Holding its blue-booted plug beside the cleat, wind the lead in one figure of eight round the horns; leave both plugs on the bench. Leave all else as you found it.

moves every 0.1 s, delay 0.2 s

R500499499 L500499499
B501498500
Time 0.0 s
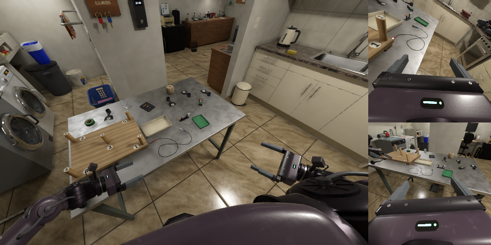C548 R580620311425522562560486578110e627529253 L451645305574534558567467433110e389594194 E483547

B504493501
R500500499 B507485501
B510477502
L503500501 B514470502
B518464503
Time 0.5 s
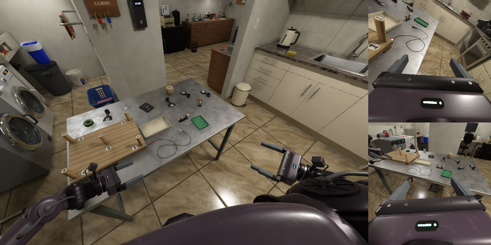C548 R581619312425523562561485578110e629529254 L451645306575533558567466433110e391594195 E483547

B520458503
B522453504
B525448504
B527444504
B528441504
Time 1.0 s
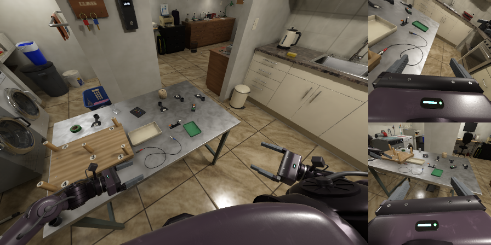C548 R580620312425522562561486578110e628529254 L451645306575534558567467433110e390594195 E483547

B529439505
B530438505
B530438505
B529439505
B528440505
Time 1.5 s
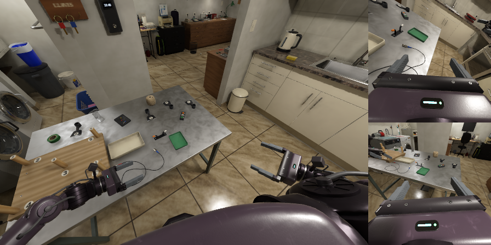C548 R580620311425522562560486578110e627529253 L451645305574534558567467433110e389594194 E483547

B528442504
B526445504
B524449504
B522454504
B519460503
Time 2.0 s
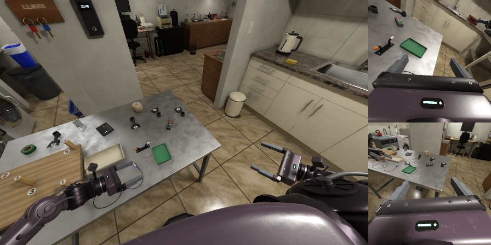C548 R580620311425522562560486578110e627529252 L450645305574534558567467433110e389594194 E483547

B516466502
B513472502
B510479502
B507487501
B503494500
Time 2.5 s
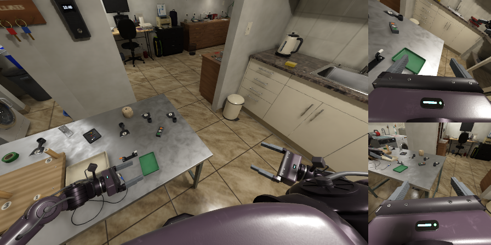C548 R580620311425522562560486578110e627529252 L450645305574534558567467433110e388594193 E483547

hold
hold
hold
hold
hold
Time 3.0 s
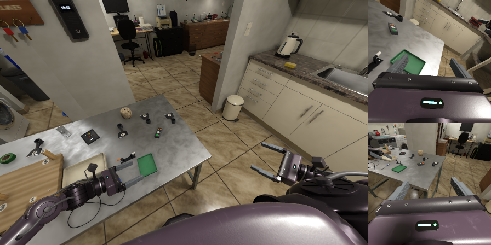C548 R580620311425522562560486578110e628529253 L451645305574534558567467433110e390594195 E483547

hold
hold
hold
E505500
E526501
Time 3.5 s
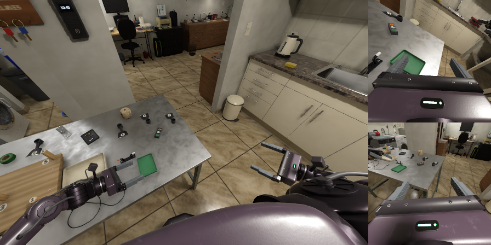C548 R580620311425522562560486578110e627529253 L451645305574534558567467433110e389594194 E483547

E557503
E584504
E596504
E586504
E557502
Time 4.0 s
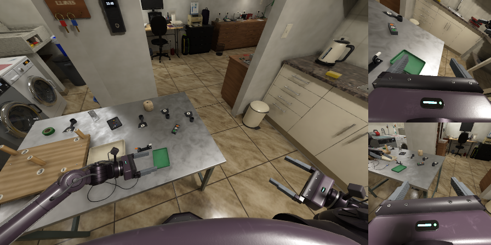C549 R601620285447522582581486557110e629529215 L476644318588534533544467416110e384594231 E500548

hold
hold
hold
hold
hold
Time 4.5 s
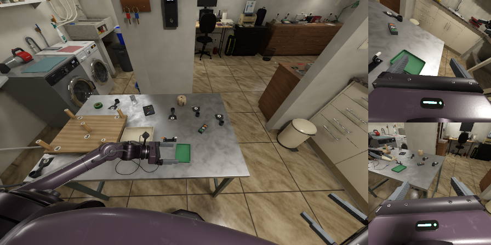C549 R611619265464522591591486539110e624528191 L494644322593534515526467409110e387593255 E512549

hold
R492502512496501502460 L495498500492499502460
R483504527492501504460 L490497501484498505460
R474506540488501506460 L485497502476496508460
R467508548485502508460 L482496502470495510500
R461508549484502507460 L479495502469493512460
R457508546485502506466 L477496503469490514460
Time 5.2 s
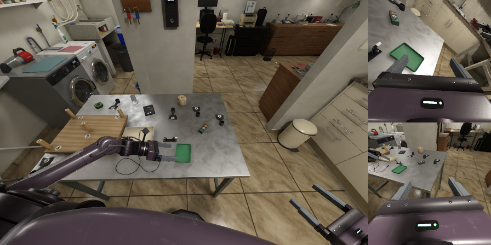C549 R602622279464532588592498539083e625527194 L490643323589545507534445424100e386590260 E512549

R453507541486502503500 L474498503471488516463
R450507537487501501500 L473498504474486517500
R448506535488501500500 L471499506476483519500
R447506534489501500500 L470499506478482520500e502489519
R446506532490500499500 L468499508481479520500e498479518
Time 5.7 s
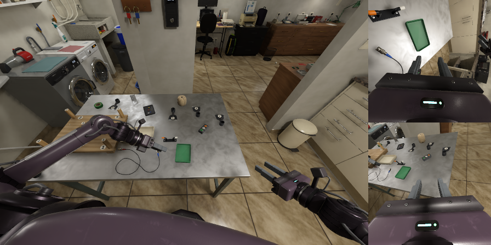C549 R577627303463551578593515534042e632543202 L476642325573569495565429472042e386585268 E512549

R445506529490500498500 L467499509484477520500e497475516
R443506525490501497500e494566564 L466499509486476520500e499480516
R441506522491500496500e482560575 L465498509487474520500e502484515
R440507521492500496500 L464498510490472519500e501485511
R440506520492500496500 L465499510493472518500e501487509
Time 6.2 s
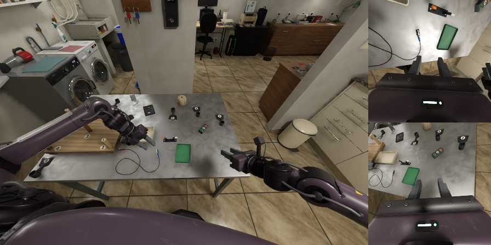C549 R546630320465566567594519530042e632578233 L458642330545589493587458525042e385574276 E512549

R445505515493500496500 L468499508495474517500e502489509
R451505510494499496500 L472498507497477515500e502487509
R453505507494499496500 L474497506498478514500e502482510
R451505506494499495500 L473497506499476514500e501481508
R448505506495499495500 L471497506500475514500e503482510
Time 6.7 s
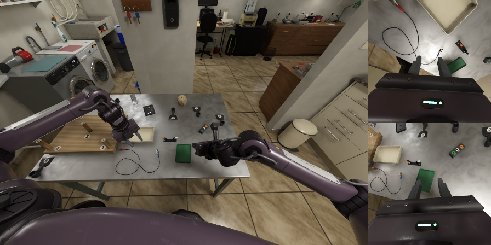C549 R517634329470576558595515528042e607594267 L441641335517599498572489569042e385565279 E512549

R443506504495499494500 L469498506502473515500e503480510
R439507501494498493500e431480539 L467498506503470516500e505478511
R438507498495497493500e432465536 L465500505504469516500e508481513
R441510496497496492500e432472522 L465506505504470516500e510485515
R452526496497496493500 L474523503503479511500e511493516
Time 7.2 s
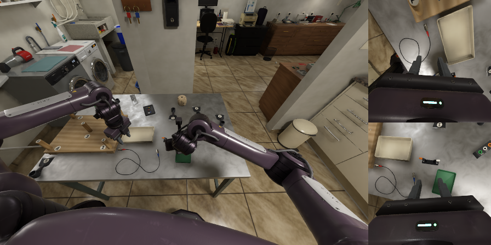C549 R486638332479585548595507529042e570588289 L423641339489599502528501596042e387554283 E512549

R467542499498497496500 L486538500501489506500e510503515
R483545501e483514492 L494539499500495503500e510509514
R495538502e494513493 L499531499e508509510
R501522500e499507496 L500516498e504505505
R501507498e500503498 L501504498
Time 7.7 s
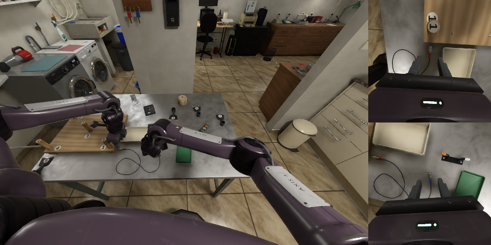C549 R467656332485588544594499533042e553589288 L413656341474597499500501600042e393554290 E512549

hold
R501500498 L500499498
R501499499500500500500
hold
R501499499
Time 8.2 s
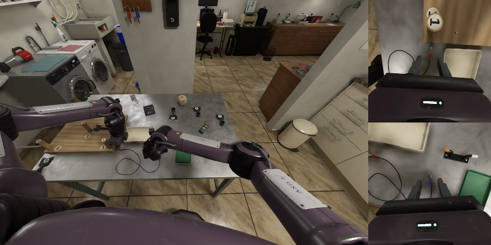C549 R467660332484588544594500534042e553590288 L413659341475597500500500600042e392555290 E512549

L502498498
hold
hold
hold
R500505502 L499505499
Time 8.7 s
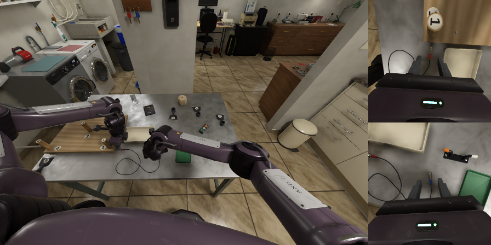C549 R467660332484588544594500534042e553590288 L413659341475597500500500600042e392555290 E512549

R499512505 L497512499
R497517507 L495518500
R497518509 L495521500
R498517508 L495519499
R498514506 L496515499501501500500
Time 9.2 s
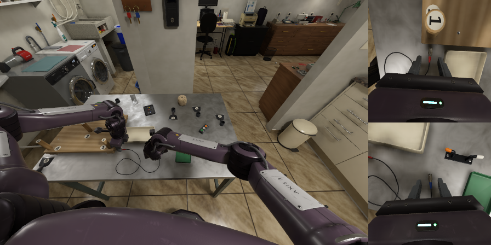C549 R465667336484588544594500534042e550590287 L411667341474597499500501600042e394557291 E512549

R499509504 L498510499
R499506502 L499507499
R500503501 L500503499
hold
L500499499
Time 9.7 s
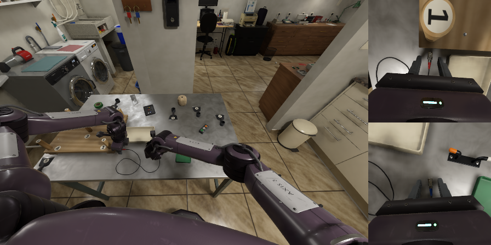C549 R464672339484588544594500534042e547591286 L410673341475597500501500600042e395560292 E512549

R501499498500499500460 L500499499500500500460
R501499498500500500460 L501499498500500500460
R501499499500500500460 L501499498500500500460
R501499499
L500499499500500500474
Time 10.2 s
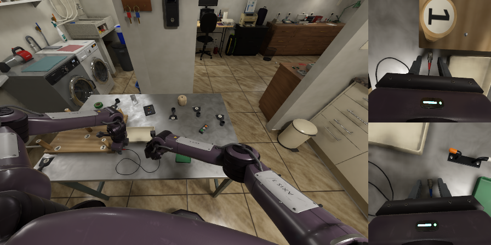C549 R464672339484588544594500534042e547591286 L410673341475597500501500600026e394560292 E512549

R501499499500500500466
hold
hold
hold
R501499498
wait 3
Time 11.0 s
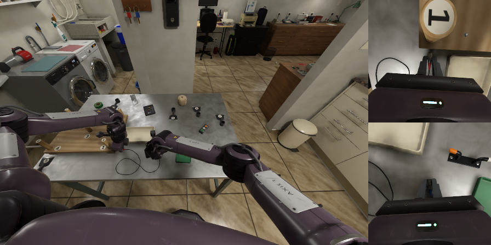C549 R464672339484588544594500534012e547591286 L409673341475597500501500600012e394560292 E512549

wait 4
R501498498
hold
hold
hold
R501496498 L504488499
R501492498 L507477499
R502487498 L510465499
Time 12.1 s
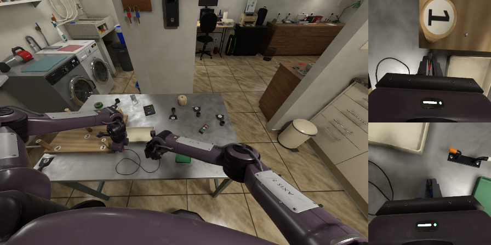C549 R464672338484588544594500534012e548591286 L409672341475597500501500600012e394559292 E512549

R502485498 L512456499501501501500
R502483498 L515448501502505500500e496484493
R502483497 L516444502502508500500e496483494
R503484495 L515446502503509500500e497483494
R504486495501499500500 L514451502503509499500e497480493
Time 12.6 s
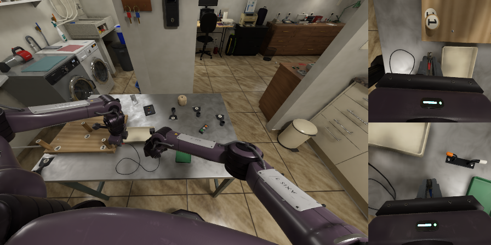C549 R465665338484588544594500534012e550589287 L416650342475597504506497600012e390552287 E512549

R504487495 L515453502503510499500e500475495
R504485494 L515451503503510499500e503469496
R505485493500499500500 L516449503503511499500e504466494
R507485491 L520447506504512498500e505467493
R508483490501499499500 L526444510506514497500e506471493
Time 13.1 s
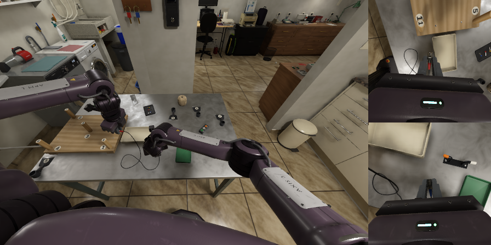C549 R467657335483588545593500536012e553588289 L423623344478597514524491597012e390537282 E512549

R508482489501498499500 L532443514508516496500e507476495
R507482489 L536446518509517495500e507482498
R507482490500498500500 L538447520509518494500e507485500
R508483490500498499500 L538447519509518494500e507486500
R509483489501498499500 L539447519509518494500e508485500
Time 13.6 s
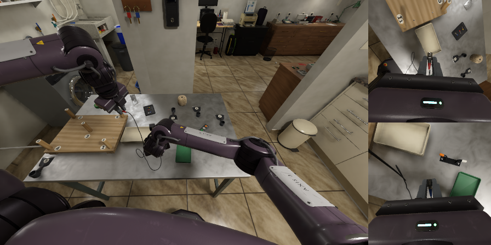C549 R470648330483588545592499538012e558586290 L439593352492594532550476583012e392525280 E512549

R509483488501498499500e506493503 L539447518509518493500e510486501
R510484488501498499500e507487506 L540447518509517493500e511485503
R511486488501497499500e510483507 L540448519510517494500e514485505
R510494489501495499500e512489504 L545458523511517497500e519486512
R510504490501494498500e512498500 L552470526511517499500e525488519
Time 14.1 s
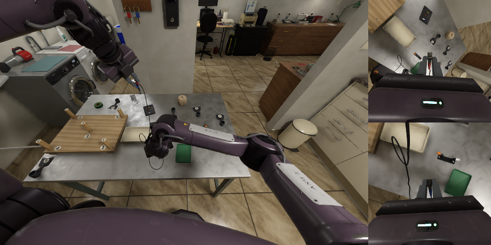C549 R475639325482587546591497542012e562581292 L460564363516587546570457557012e398516280 E512549

R507512494501495498500 L557482529511515502500
R502518499500496499500 L559488531512514503500
R499520501500497499500 L558491530513514503500
R498520500500497498500 L557491530513514503500
R497519500501497498500 L557491529513514504500e543494520
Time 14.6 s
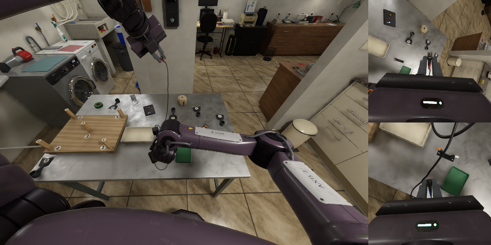C549 R478645322480587545586494550012e565583291 L489551379530577556584451524012e415509292 E512549

R497519500501496498500 L558491529512514504500e546496519
R497519500501495498500 L559490529512514503500e548501519
R496519499500494498500 L559491529512513503500
R496519499500494497500 L558491530513513504500
R495518499501493496500 L557491529513513503500
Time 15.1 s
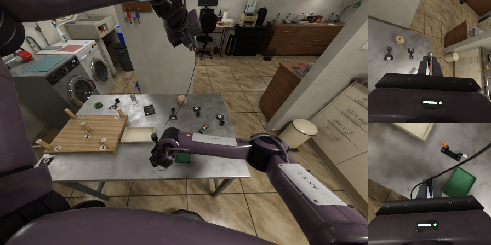C549 R476656323481588544582489557012e563585290 L521547396541567562589455489012e441508301 E512549

R495516498501494497500 L549492524511512503500
R496512498501495498500 L537494519509509502500
R498506498 L521495510506505501500
L507496503
R499500497500499499500
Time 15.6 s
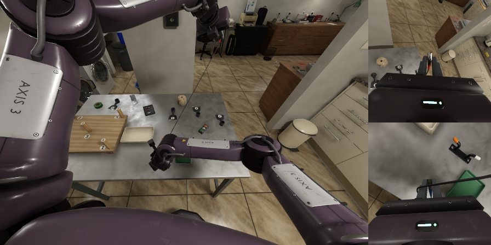C549 R473665323481588543575484565012e560585290 L547544409551558563586465463012e463514305 E512549

hold
hold
L500498500500499499500
hold
R501497498 L499499496
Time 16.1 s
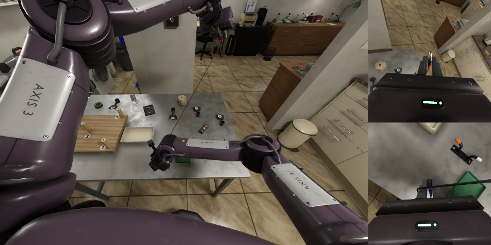C549 R473665323481588543574484565012e560585290 L548543409551558564586466462012e464515306 E512549

R501489498 L496503488499500500500
R500479498 L493507478498501501500
R500468498 L490514467496502503500
R502461499 L488516460495502503500e474489494
R503458499 L488517458494502503500
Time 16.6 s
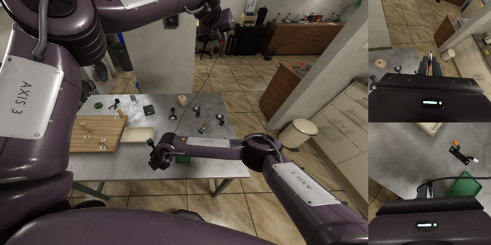C549 R473659323481588543574484565012e560582291 L546545403551559562586466462012e455511304 E512549

R502458499499501499500e497476508 L489518458494503504500
R502459499e495464510 L490518459495503504500
R502459500e498457510 L489518459495503504500
R502459499499500500500e500456507 L490517459494503503500
R502461498e501457505 L491516461494502503500
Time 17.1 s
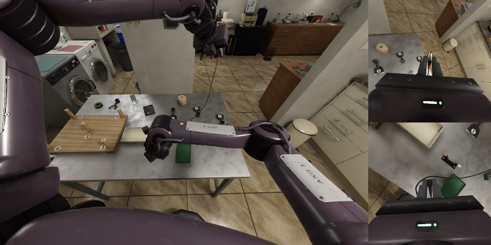C549 R474636323482589543574484565012e559567296 L540555381550568554586468461012e441507300 E512549

R502468498e499463502 L492513468496502503500
R502478499e499473500 L495509477497502503500
R501489500 L498504488
L500501496
R501499499
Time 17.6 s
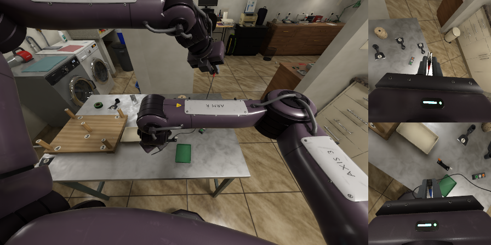C549 R475620323482589542574484565012e559550297 L535562365549574546586469460012e435506298 E512549

hold
R501499498
hold
hold
hold
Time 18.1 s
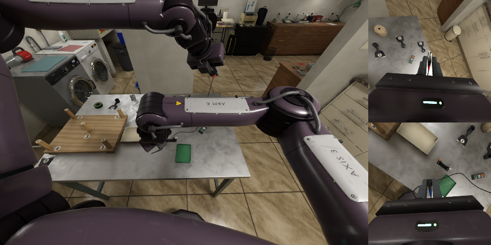C549 R474620323482589542574485565012e559550296 L535562365549574546586469460012e434506298 E512549

R500500499500499499500 L502498501
R498501497501494498500e497493500 L505494510501499499500
R495503494503488496500 L507489522503498498500
R493506491505482494500 L511484534505498497500
R490509489505478492500 L514481544506497496500
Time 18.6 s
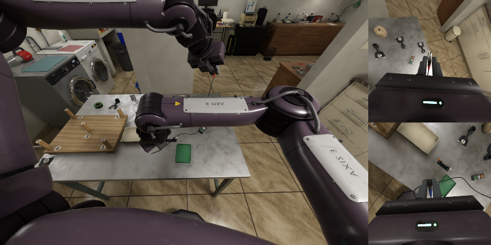C549 R474621323481589542570482570012e558548296 L536561369549573547586468460012e437506299 E512549

R488514488505477491500 L515478548507496496500
R486520487505479492500 L515478548507496496500
R486528486504483494500 L514477547507496496500
R487533486502488496500 L513477545507497496500
R489529489501492498500 L512481537506497496500
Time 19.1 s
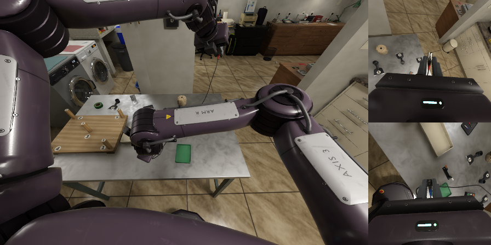C549 R467629317479588542534467588012e551550296 L543550394550564558586467462012e452510304 E512549

R492521491501495499500 L509486527505498497500
R497510495 L505492514
R500503497
hold
R500499498
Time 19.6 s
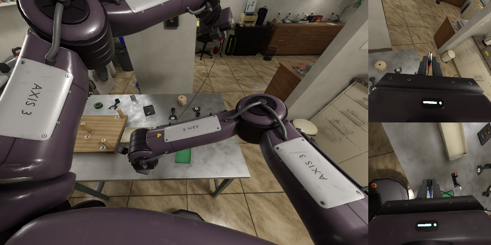C549 R462641313477588541523464590012e546554295 L548543410551557564586465462012e463515306 E512549

hold
R501499499
hold
hold
L500500497
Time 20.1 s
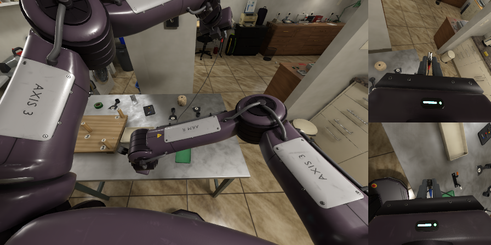C549 R462641313477588541523464590012e547554295 L548543410551557564586465462012e464515306 E512549

hold
hold
L501499498
hold
hold
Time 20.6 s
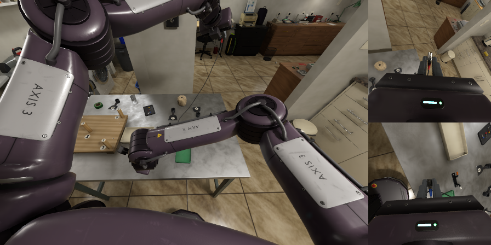C549 R462641313477588541523464590012e547554295 L547543410551557564586465462012e463515306 E512549

hold
hold
R501501498 L507499493500501500500
R501504499 L514499489501503501500
R501506499 L521500485502504502500
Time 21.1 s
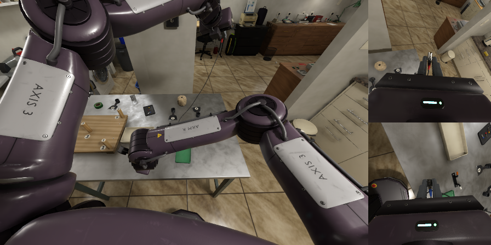C549 R462642313477588541523464590012e547554295 L549543409552557564586465462012e464515306 E512549

R501507499 L526500482502505502500
R501507498500501501500 L528500480502506501500
R500507498e503513500 L527500480502507501500
R500508499e503515500 L526500480502507502500e517501495
R501508500500501500500e502513499 L527499481501506502500
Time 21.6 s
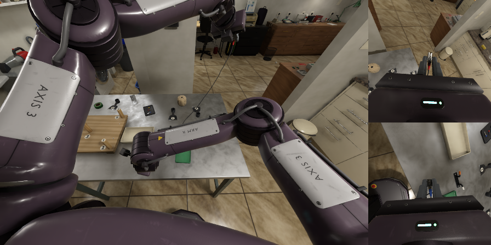C549 R462645313477588541524464590012e546557295 L562543400557557560582469452012e468515305 E512549

R501508499e502509500 L527499481502506502500
R501508498e502508500 L527500480502506502500
R500508499e503509500 L526499481502506501500
R500508499500501501500e503511499 L526500481502506501500
R500506499e504511499 L521501484501505501500
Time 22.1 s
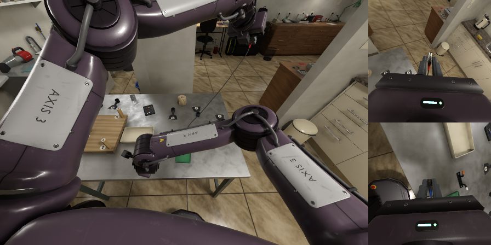C549 R462650313477588541525464590012e547563295 L576543391561557555577474442012e477514301 E512549

R501505499500501501500e504510499 L514500488501504501500
R502505502499505502500e504510499 L502499496500501500500
R504507505498510504500 L489500504500498500500
R505509508497516506500 L478500510499496500500
R507512511496520507500 L472500512498496500500
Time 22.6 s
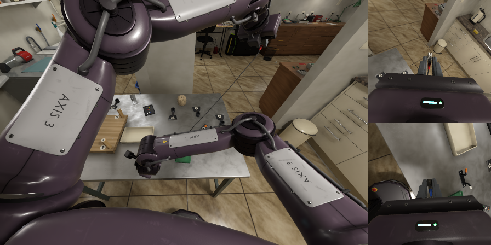C549 R463654314477588541534467588012e548569294 L581544388563557553575476438012e479515301 E512549

R508513511496521508500 L471500512498496500500
R508513511497521509500 L472501512498495500500
R509513511497522509500 L473501512498495500500
R509513511496521508500 L473501512499495500500
R507510510497517506500 L477501510499496500500
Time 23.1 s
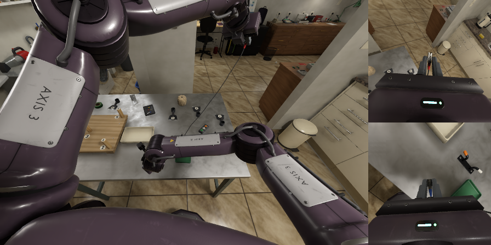C549 R467661321481588543570481569012e553577292 L566544395558559556580473446012e470513303 E512549

R505507506498513505500 L483501507499497500500
R503503502499507503500 L491500503
L498499499500499501500
R501499499
hold
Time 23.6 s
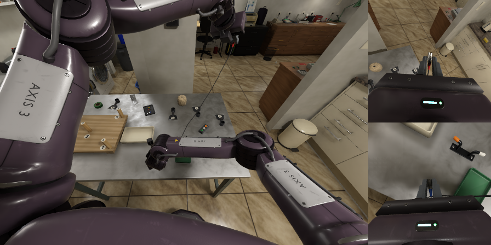C549 R470665324483588544583490554012e554581291 L558545399555560558582473450012e466512304 E512549

hold
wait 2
R500499499 L500500498
hold
hold
Re504512495
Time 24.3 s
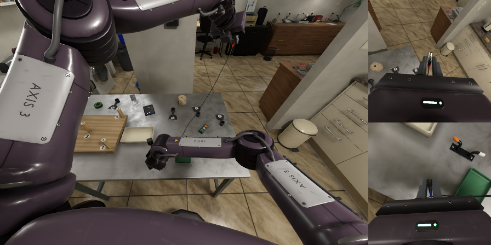C549 R469665324483588544583489554012e554581291 L558545399555560558582473450012e466512304 E512549

Re507522491
Re508523490
Re506521490 L501499498
R500498496500494497500 L505498496501501500500
R500497492499487494500 L509497492503503501500
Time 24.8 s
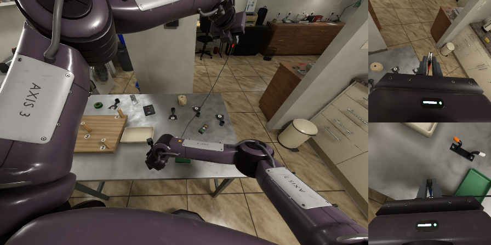C549 R469665324483588544583489554012e557591287 L558545399555560558582473450012e466513304 E512549

R499495488499480491500 L514495489505504502500
R500495485498475488500e495489505 L518494487506505503500
R501494484498473487500 L520495486506506503500
R501495484498473487500 L519494486506506503500
R501495485498472487500 L519494486506506503500
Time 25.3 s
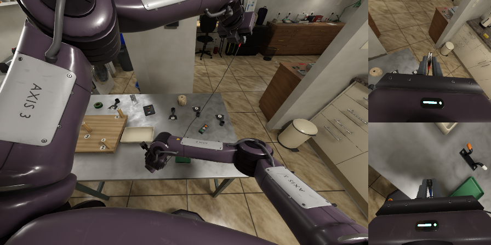C549 R469663318484592535553478582012e554587289 L566543395557557558579481442012e469511302 E512549

R501494484497472487500 L519494487506505502500
R501494484497473487500 L519494487506505502500
R501494485498473487500 L519494486506506503500
R501495487499477489500 L516495488505505502500
R501497491499486493500 L513496491504503501500
